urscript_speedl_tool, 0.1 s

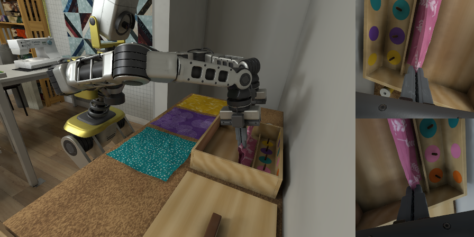R 222 333 511, 22 97 -11, 86 -25 -44, 2. L 312 333 687, 22 97 -11, -86 24 44, 2. Base. Camera 1241, 2 44 90, 100 -5 0

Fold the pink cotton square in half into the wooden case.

speedl(in_tool([-0.001, -0.072, 0.032, 0.15, -0.01, -0.08]), a=5) # right
rq_move(253) # right
speedl(in_tool([0.003, 0.055, 0.036, -0.13, -0.01, -0.01]), a=5) # left
rq_move(255) # left
set_base([0.000, 0.000, 0.00])
